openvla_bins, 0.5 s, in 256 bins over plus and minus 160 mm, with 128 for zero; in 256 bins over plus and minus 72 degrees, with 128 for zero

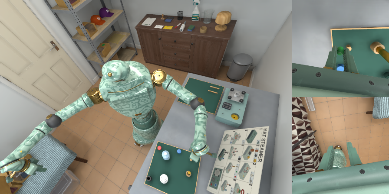R -665 461 876, 19 55 81, -90 -24 37, 32. L 324 379 888, 19 55 81, -57 74 -37, 17. Base. Camera 1072, -19 -55 -81

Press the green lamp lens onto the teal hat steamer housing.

128 128 128 128 128 128 74 197 63 140 126 124 121 20 128 128 128
